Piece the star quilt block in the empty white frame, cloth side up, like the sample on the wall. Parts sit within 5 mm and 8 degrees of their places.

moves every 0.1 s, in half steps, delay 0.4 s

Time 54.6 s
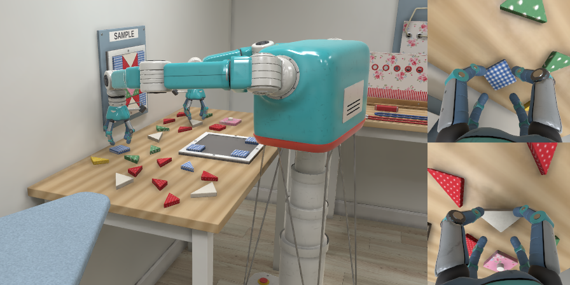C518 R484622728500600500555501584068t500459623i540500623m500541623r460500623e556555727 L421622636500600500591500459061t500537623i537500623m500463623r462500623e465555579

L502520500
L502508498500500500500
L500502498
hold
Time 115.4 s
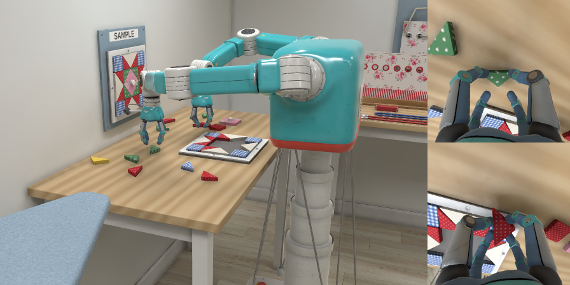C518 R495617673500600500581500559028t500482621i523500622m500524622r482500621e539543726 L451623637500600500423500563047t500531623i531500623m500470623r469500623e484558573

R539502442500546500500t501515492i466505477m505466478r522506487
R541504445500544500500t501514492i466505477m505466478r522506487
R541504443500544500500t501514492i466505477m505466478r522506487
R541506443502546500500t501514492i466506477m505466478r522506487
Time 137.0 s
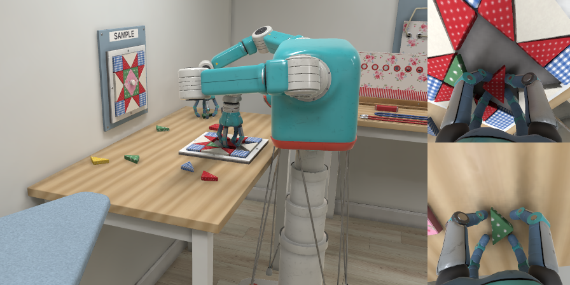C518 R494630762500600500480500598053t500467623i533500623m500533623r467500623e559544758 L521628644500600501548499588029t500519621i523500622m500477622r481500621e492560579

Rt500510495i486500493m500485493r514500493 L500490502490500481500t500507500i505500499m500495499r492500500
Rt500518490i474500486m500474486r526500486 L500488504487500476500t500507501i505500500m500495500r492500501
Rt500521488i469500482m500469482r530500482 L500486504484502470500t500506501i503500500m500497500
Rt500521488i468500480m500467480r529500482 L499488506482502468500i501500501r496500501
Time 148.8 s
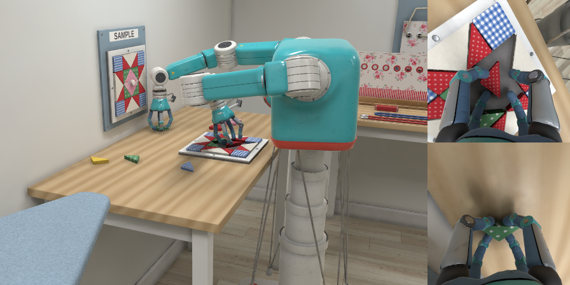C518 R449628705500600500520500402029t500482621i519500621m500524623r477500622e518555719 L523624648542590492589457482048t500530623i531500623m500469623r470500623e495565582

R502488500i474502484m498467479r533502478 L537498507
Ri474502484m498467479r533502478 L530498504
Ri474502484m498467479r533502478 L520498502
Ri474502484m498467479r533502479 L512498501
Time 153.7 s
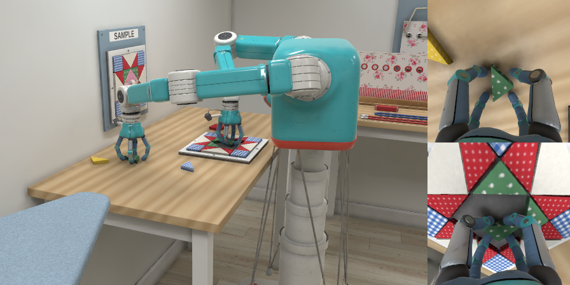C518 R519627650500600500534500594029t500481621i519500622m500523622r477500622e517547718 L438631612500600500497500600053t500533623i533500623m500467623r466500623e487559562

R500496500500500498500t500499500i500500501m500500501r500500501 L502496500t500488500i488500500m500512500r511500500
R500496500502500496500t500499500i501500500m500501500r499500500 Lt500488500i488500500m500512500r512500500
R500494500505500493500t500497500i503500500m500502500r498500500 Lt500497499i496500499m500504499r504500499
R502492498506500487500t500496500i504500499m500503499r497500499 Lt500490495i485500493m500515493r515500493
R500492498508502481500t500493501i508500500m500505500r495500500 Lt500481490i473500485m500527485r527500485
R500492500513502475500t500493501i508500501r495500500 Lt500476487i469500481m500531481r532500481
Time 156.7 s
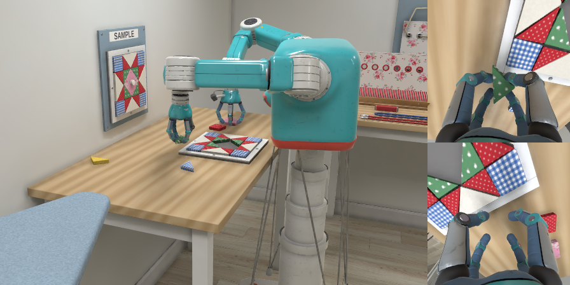C518 R520616697499600499498501600047t500470623i530500623m500531623r469500623e554533754 L486618631500600500590500543028t500522622i519500621m500481621r476500622e486549561

R513512602500472500500 L586512535500560500500i476504486m496523486r533504479
R511508574502480500500 L564508524500542498500i476505486m496523487r533504479
R509504541502488500500 L534504514500524500500i476505486m496523487r533504479
R504500517 L513500506500510500500t499476486i477505486m496523487r533504479
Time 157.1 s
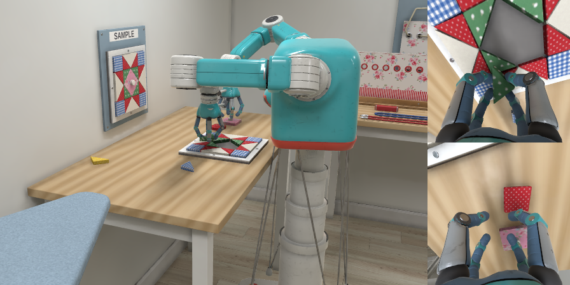C518 R522618725500600499474501596047t500470623i530500623m500531623r469500623e576531761 L509620641500600500599500488028t500522622i519500621m500481621r476500622e489551573

Lt499476486i477505486m496523487r533504479
Lt499476486i477505487m496522487r533505479
Lt499476486i477505487m496522487r533505479
Lt499476486i477505487m495522488r533505479
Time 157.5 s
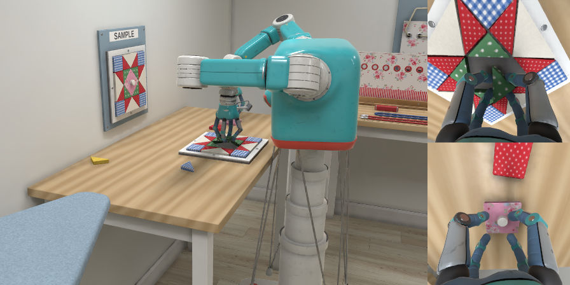C518 R524620737500600500464500593047t500470623i530500623m500531623r469500623e582531762 L518622645500600500594500466028t500522622i519500621m500481621r476500622e492552580

Lt499476486i477505487m495522488r533505479
Lt499476486i477506487m495522488r533505479
Lt499476486i478506487m495522488r533505479
Lt499476486i478506488m495522488r533505479
Lt499476486i478506487m495522488r534505478
Lt499476486i478506488m495521488r534505478
Lt499476486i478506488m495521488r533505479
R500498500t500505500i496500500m500496500r504500500 L500502500t499476486i478506488m495521489r533505479
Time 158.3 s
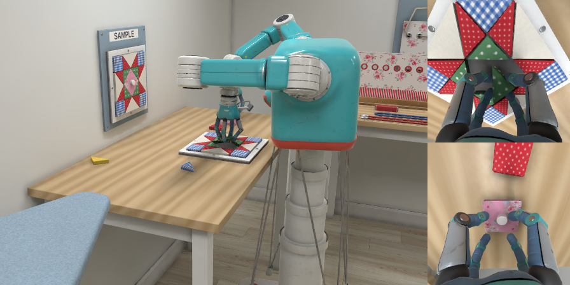C518 R524620737500600500464500593047t500470623i530500623m500531623r469500623e582531762 L518622645500600500594500466028t500522622i519500621m500481621r476500622e492552580

R498502502 L502510502t499476486i478506488m495521489r533506479
R496506503i496500500m500496500 L504518502500500502500t499476486i478506488m494521489r533506479
R495512505t500502499i497500499m500497499 L504520502t499476486i478507488m494521488r534506478
R496516503t500507497i489500496m500490496r510500497 L504518500t499476486i478507488m494521489r534506478
R498520502t500502500i497500500m500498500r502500500 L502512500t499476486i478507488m494521489r533506478
R500520500t500505499i494500498m500494498r506500498 L500506500t499476486i478507488m494521489r533506479
R502514500t500496502i505500502m500504502r497500502 Lt499476486i479507488m494521489r533506479
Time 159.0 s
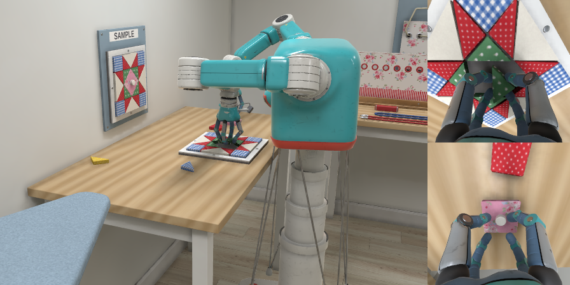C518 R523621737500600500464500593039t500474623i526500623m500527623r473500623e580532762 L518625645500600500594500466028t500522622i519500621m500481622r476500622e492554581

R502508500 Lt499476486i479507488m494520489r533506479
Lt499476486i479507488m494520489r533506479
Lt499476486i479507489m494520489r533506479
Lt499476486i479507489m494520489r533506479
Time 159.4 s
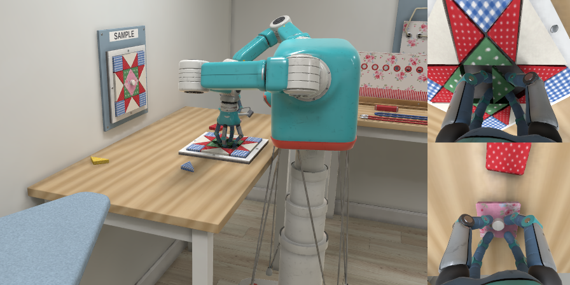C518 R522626738500600500464500593029t500479622i520500621m500521621r478500621e578533762 L519628645500600500594500466028t500522622i520500621m500481622r476500622e492555581

Rr499500500 Lt499476485i479507488m494520489r533506478
Rt500506500i496500500m500496500r505500500 Lt499482491i484504492m497515493r525504486
Rt500512500i489500500m500489500r512500500 L502498500498500500500t500495498i495502498m499504498r508502497
Ri489500500 Lt500501500i501500500m500499500r499500500
Rt500506500i495500500m500493500r506500500 L502496500494500497500t500502500i502500500m500498500r498500500
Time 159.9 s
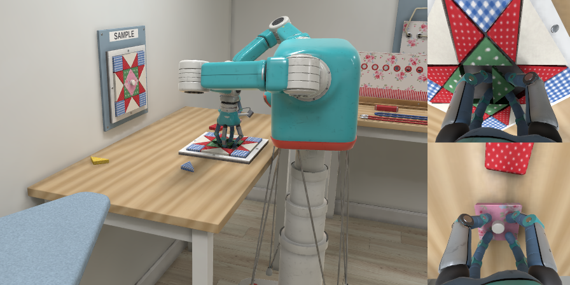C518 R522626738500600500464500593037t500475623i525500623m500525623r475500623e578533762 L519628645500600500594500466028t500522622i520500622m500480622r476500622e492555581

Rt500501500i495500500m500495500r504500500 L500494500491500495500t500503500i503500500m500497500r498500500
Rt500507497i492500497m500493497r509500496 L500492502485502492500t500504500i505500500m500495500r497500500
Rt500514492i481500490m500482490r520500489 L500490500477502489500t500505500i509500501m500492501r495500500
Rt500519488i476500484m500477484r525500483 L500490500471500486500i507500501r496500500
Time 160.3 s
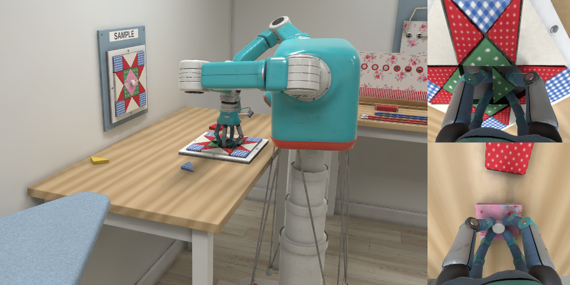C518 R522626738500600500464500593018t500485624i516500623m500517623r484500624e578533762 L519628645501600498594499467032t500525623i521500622m500479622r474500622e493555582

Rt500515491i480500488m500480488r521500487 L500490496471500486500i505500501m500495501r498500501
Rt500509496i488500494m500488494r513500493 L506494487483500492500
R502494498 L511496479
R502484498t500509495i488500493 L513498473498500500500
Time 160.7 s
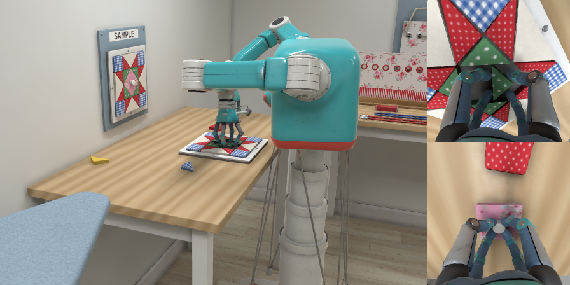C518 R522627738500600500464500593015t500487623i514500622m500515622r486500623e578533762 L519626645510597479593483468045t500530623i529500623m500471623r469500622e496556587

R500474500t500510495 L513498475
R500466500 L511498479
R500464498500502500500 L508498483
R501472492500506500500 L505498489
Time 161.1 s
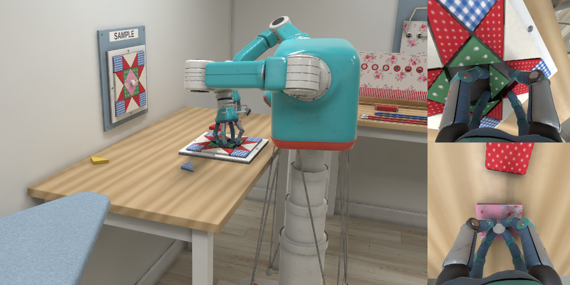C518 R522625738500600500464500593015t500486623i515500623m500515622r486500623e579533762 L521626640513596473593479468047t500530623i530500623m500470623r469500623e496556588

R500480482500514500500 L503496494502500502500
R499484458500530500500 L502488500504500502500
R496484433500548500500 L500478502508500503500
R495484413500564500500e449496490 L497474496513500506500
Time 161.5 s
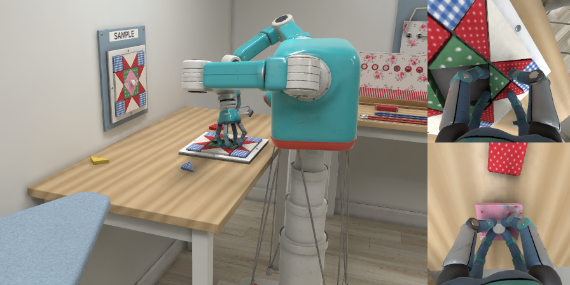C518 R522619737500600500466500594015t500486623i515500622m500515622r486500623e581531762 L522626637512596473593479469047t500530623i530500623m500470623r469500623e494556585

R494486401500574500500 L488474480519500510500
R495488397500578500500t500511494i487500493m500486493r515500492 L474472450523500511500
R495490397500580498500t500512493i485500492m500484491r517500490 L461470423523500511500
R495492397502580498500t500513493i483500491m500482490r519499489 L450472401521500509500
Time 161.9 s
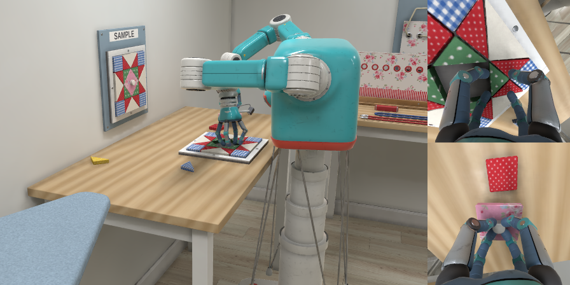C518 R521616720500600500507501600015t500486623i515500622m500515622r486500623e575530761 L521622636508598481593486467047t500530623i530500623m500470623r469500623e493553582

R495494397502578500500t500514492i482500490m500481489r520499488e406506458 L443474390515500506500
R495496397500578502500t500515492i481499489m500480488r521499488e408506448 L442478386508500503500
R495500397500580500500e408512442 L442480386502500502500
R494504399500580500500e410518430 L440484386
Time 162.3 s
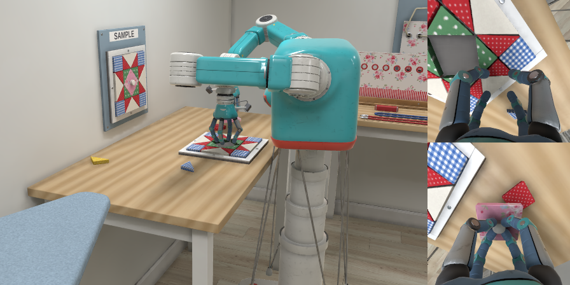C518 R519614700500600500556500583015t500486623i514500622m500515622r486500623e557532755 L513617622501600496594497466047t500530623i530500623m500470623r469500623e486547559

R494506399500578500500 L438488385
R494508399500578500500 L440494386
R496510401500578500500 L441498390
R495512411502568502500 L448500403
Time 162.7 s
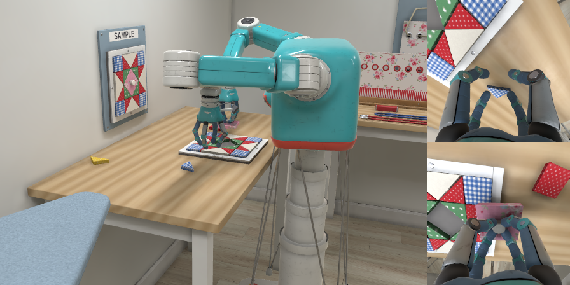C518 R518615677500600500593500538015t500487623i514500622m500515622r486500623e536534742 L499613597499600500594501466047t500530623i530500623m500470623r469500623e489542527

R497510427502556502500t500514492i482499490m500481489r520499488 L458502420
R499504456500536500500t500512493i485499492m500484491r517499490 L474502450e527490465
R500502480498518500500t500510495i488499494m500487493r514499493 L489500476
R501500494498508500500i488499494r514499493 L497496494
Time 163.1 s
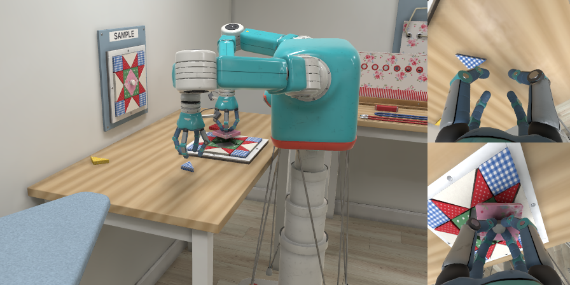C518 R516618653499600500598501478015t500487623i514500622m500515622r486500623e520540724 L485613571500600500594500466047t500530623i530500623m500470623r469500623e500539505

Ri487499494 L500498498
Ri487499494r515499492
hold
hold
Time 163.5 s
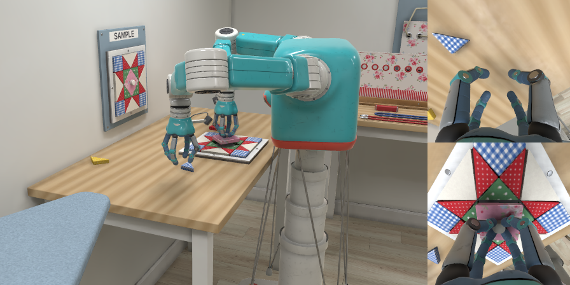C518 R516619649500600500594500465015t500486623i515500622m500515622r486500623e517543718 L483613566500600500594500466047t500530623i530500623m500470623r469500623e504538500

Ri488499494r514499493
R500504498
R500510498500498500500e497502492
R500512500
R500510500
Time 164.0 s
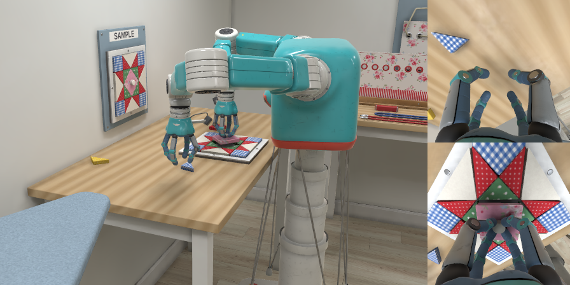C518 R516619649500600500594500466015t500486623i515500623m500515622r486500623e517543718 L482613565500600500594500466047t500530623i530500623m500470623r469500623e504538500

R502510500
R502508500
R502506500
R502504500t500509495i488499494m500488494r513499493
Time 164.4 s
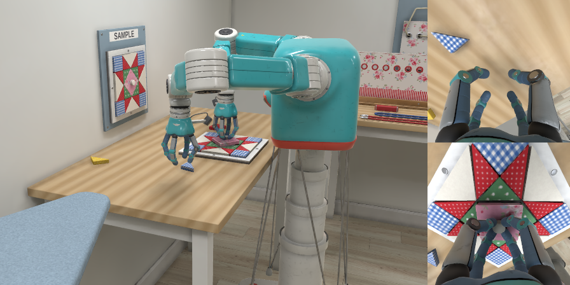C518 R515622649500600500594500466015t500486623i515500623m500515622r486500623e517544717 L482613565500600500594500466047t500530623i530500623m500470623r469500623e504538500

R500504500
R500504500
Rt500510495i488499494r514499493
Ri487499493m500487493r514499492
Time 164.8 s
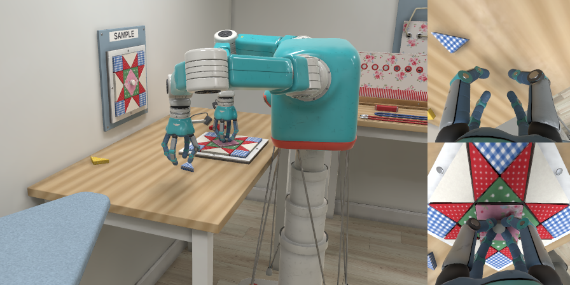C518 R516624649500600500594500466015t500486623i515500623m500515622r486500623e517545717 L482613566500600500594500466047t500530623i530500623m500470623r469500623e504538500

Ri487499493m500486493r515499492
Ri487499493r515499492
Rt500508496i490499495m500489494r511499494
Rt500503499i496500499m500496499r504500499
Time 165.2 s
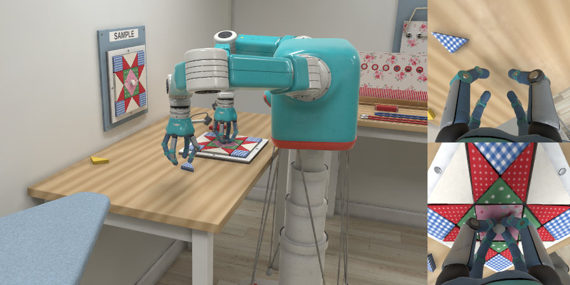C518 R515625649500600500594500466018t500485623i516500623m500516623r484500623e517546717 L482613565500600500594500466047t500530623i530500623m500470623r469500623e504538500

Rt500499500i501500500m500501500r499500500
Rt500498500i502500500m500502500r498500500
Rt500497500i503500500m500503500r497500500
Rt500496500i504500500m500504500r496500500
Rt500486500i512500500m500512500r486500500
Rt500478499i520500500m500520500r475500499
Rt500473498i519500500m500518500r472500498
Rt500478498i515500500r476500498
Rt500494500i511500500m500507500r492500500
